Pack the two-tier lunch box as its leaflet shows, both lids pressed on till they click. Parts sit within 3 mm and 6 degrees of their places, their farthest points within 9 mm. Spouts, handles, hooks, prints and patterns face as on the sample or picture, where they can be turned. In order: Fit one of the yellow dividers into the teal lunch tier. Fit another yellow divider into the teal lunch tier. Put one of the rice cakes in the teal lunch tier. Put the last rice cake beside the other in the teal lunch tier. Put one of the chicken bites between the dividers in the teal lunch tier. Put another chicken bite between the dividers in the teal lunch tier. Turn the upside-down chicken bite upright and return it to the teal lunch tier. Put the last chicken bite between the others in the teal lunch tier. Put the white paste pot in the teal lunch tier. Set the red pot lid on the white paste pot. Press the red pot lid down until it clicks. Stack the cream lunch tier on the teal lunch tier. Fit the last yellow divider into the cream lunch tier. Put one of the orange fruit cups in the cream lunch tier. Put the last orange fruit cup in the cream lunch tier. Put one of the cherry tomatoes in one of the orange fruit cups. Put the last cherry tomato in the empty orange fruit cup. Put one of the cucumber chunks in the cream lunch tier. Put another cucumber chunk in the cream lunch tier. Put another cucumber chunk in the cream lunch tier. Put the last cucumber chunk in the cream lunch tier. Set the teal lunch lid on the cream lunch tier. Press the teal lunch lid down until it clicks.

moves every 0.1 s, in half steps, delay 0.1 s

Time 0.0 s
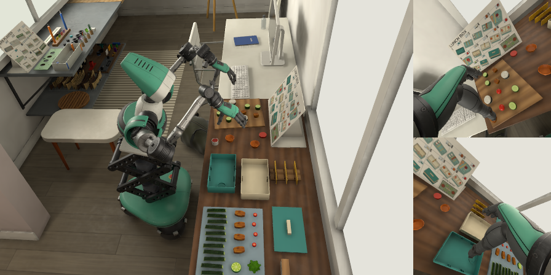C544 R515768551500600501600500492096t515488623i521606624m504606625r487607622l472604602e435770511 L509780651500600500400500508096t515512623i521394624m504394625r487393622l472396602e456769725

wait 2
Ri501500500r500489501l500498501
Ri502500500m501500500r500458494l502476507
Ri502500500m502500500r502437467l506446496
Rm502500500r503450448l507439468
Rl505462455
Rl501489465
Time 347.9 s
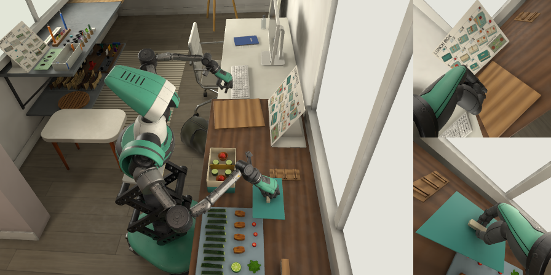C544 R548812481501600501600499491011t515535624i524561625m506561625r490542556l478542551e459785430 L512793647501600500404501526000t521456581i517454624m506457574r490460566l478462560e404743663

R433482588
R432482589
R431484587
R428484584e531500526
R427482582
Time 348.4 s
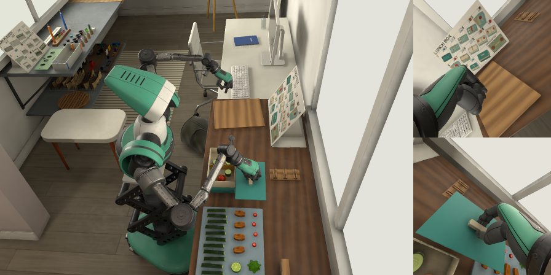C544 R532808501501600500600499491011t515535624i524561625m506561625r490542556l478542551e463787434 L512793647501600500404501526000t521456581i517454624m506457574r490460566l478462560e404743663

R425482581500498500500
R422484578e540490537
R421484576501498503500e542462534
R424492572e544444535
R431504565e539442532
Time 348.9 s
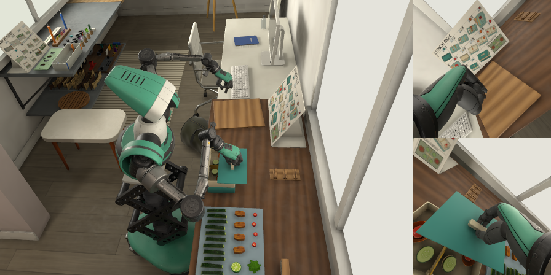C544 R510803523500600500600500492011t515535624i524561625m506561625r490542556l478542551e475780445 L512793647501600500404501526000t521456581i517454624m506457574r490460566l478462560e404743663

R452526543e523460519
R476538520t501514496r500501499e507478504
R491530506e500492496
hold
R500502500
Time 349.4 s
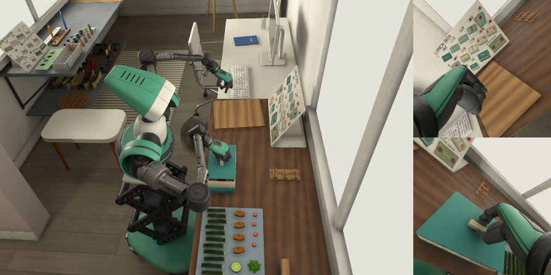C544 R501809531500600500600500492011t515535625i524561625m506561625r490543556l478542551e478774448 L512793647501600500404501526000t521456581i517454624m506457574r490460566l478462560e404743663

hold
hold
R499500502501500498500
R497502501500500496500
R497506501
R499506502
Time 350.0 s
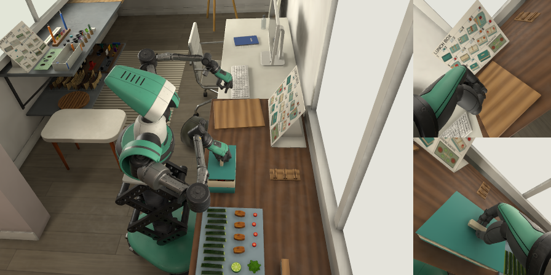C544 R501810531501600501600499492011t515535625i524561625m506561625r490543555l478542551e478775448 L512793647501600500404501526000t521456581i517454624m506457574r490460566l478462560e404743663

hold
hold
hold
R498500499499502502500e502490501
Re502484501
R498500499e501482498
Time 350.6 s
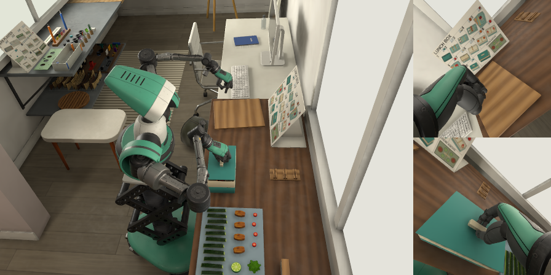C544 R501811531501600500600499492011t515535625i524561625m506561625r490543555l478542551e478774448 L512793647501600500404501526000t521456581i517454624m506457574r490460566l478462560e404743663

R498502499e501484498
R498506499e500492500
R500506500
R500506500
R500506500
